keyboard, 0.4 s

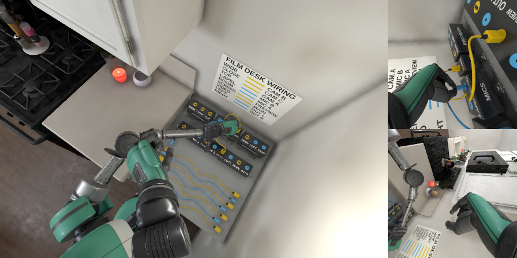R -37 445 120, 39 67 64, -85 -1 52, 10, tips 15 29 125, 15 65 125, 6 44 74, -10 40 66, -21 39 60. L 263 927 392, 19 66 72, -97 1 24, 0, tips 12 -39 124, 16 -54 126, 6 -45 63, -10 -43 56, -22 -42 51. Base. Camera 1028, 8 93 36, 100 -8 0

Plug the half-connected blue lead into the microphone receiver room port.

R> x1 L> d2 r13 s3 thumb 0 7 3 index -1 -6 4 middle 0 0 1 little 1 0 1
